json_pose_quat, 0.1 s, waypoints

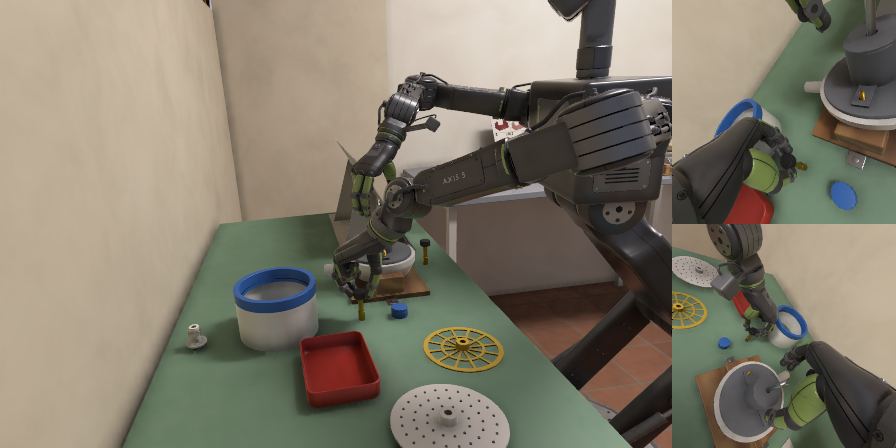R 491 66 181, 0 1 -100, 73 68 0, 68, tips 15 5 124, 24 88 126, 6 88 125, -10 40 66, -22 39 60. L 541 242 65, 1 -1 -100, -90 44 -1, 19, tips 15 -30 124, 24 -64 125, 7 -64 126, -10 -43 56, -22 -42 51. Base. Camera 535 1030 457, 5 -95 -31, -100 -3 -7
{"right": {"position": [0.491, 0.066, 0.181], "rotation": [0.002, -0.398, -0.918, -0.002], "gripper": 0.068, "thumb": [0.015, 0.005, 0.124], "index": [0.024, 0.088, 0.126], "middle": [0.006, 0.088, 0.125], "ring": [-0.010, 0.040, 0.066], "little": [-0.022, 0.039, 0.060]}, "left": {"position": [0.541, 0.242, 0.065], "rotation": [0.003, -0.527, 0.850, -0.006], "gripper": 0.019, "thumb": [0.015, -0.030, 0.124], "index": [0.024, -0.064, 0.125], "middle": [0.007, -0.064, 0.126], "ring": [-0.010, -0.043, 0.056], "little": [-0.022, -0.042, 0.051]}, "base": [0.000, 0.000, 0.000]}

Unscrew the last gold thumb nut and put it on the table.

{"right": {"position": [0.491, 0.067, 0.150], "rotation": [0.002, -0.397, -0.918, -0.003], "gripper": 0.067, "index": [0.023, 0.088, 0.125], "middle": [0.006, 0.089, 0.125], "ring": [-0.010, 0.040, 0.065], "little": [-0.021, 0.038, 0.059]}, "left": {"position": [0.541, 0.243, 0.064], "rotation": [0.002, -0.530, 0.848, -0.005], "gripper": 0.027, "thumb": [0.015, -0.025, 0.124], "index": [0.024, -0.069, 0.125], "middle": [0.007, -0.069, 0.126], "little": [-0.021, -0.042, 0.051]}}
